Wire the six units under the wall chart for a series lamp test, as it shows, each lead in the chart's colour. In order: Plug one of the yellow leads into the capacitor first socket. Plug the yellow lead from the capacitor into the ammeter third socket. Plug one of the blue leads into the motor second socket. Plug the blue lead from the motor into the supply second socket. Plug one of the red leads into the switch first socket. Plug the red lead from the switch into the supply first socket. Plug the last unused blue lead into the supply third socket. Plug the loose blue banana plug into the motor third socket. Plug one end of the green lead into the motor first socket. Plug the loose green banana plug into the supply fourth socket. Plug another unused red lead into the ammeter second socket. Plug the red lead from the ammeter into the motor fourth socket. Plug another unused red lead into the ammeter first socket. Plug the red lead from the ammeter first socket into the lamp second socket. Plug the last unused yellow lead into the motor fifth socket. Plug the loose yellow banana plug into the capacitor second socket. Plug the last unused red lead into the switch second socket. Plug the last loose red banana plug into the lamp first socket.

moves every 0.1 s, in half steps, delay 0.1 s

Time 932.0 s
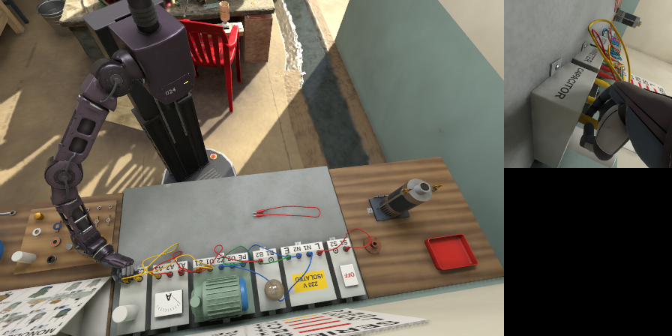C563 R398740257521539410598495521001t510529589i515547592m506538552r491536547l482535543e365668329

R502498504500500500500t500498500i500502500
Rt500496500i500504500
R500498506t500491500i499511499m500499502r500500501l500500501
R501494512t501486501i498516498m500498506r500497503l500499503
R499492520500498502500t502491501i498512499m500499507r500498505
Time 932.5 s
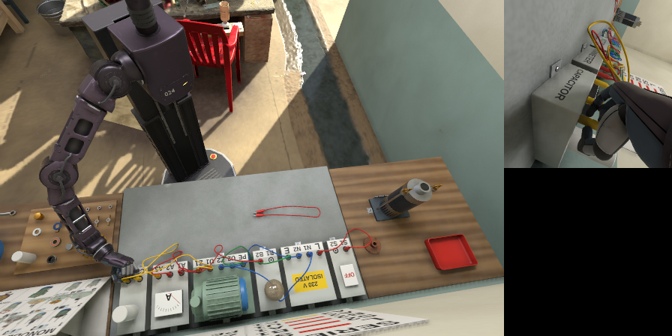C563 R398739259521539410598495521015t511520589i514558592m506537554r492535548l482535544e363666329

R495490530500494504500i499505500m500499506r500499503l500499505
R496482542503484512500t502500500m500500505r500500502
R498472552507474522500r500501503l501499503
R507460564509460534500i500499500l501499502
R513454573512450540500r500500503l501500501
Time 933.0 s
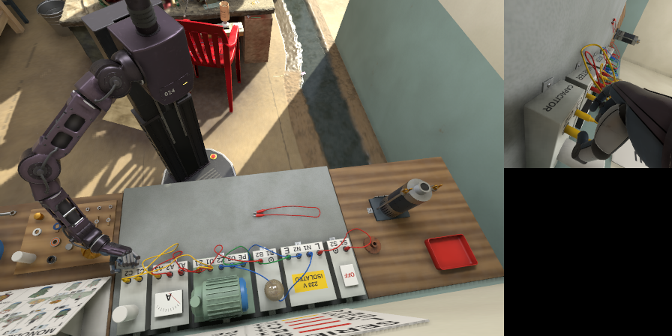C563 R398734270530547417592508538021t513516590i513563592m506536562r492534553l482533549e354653330

R519454577514446541500l500500501
R523460577514450539500
R527466573512454538500r500500501
R529470569511456534500
R531474563509458534500
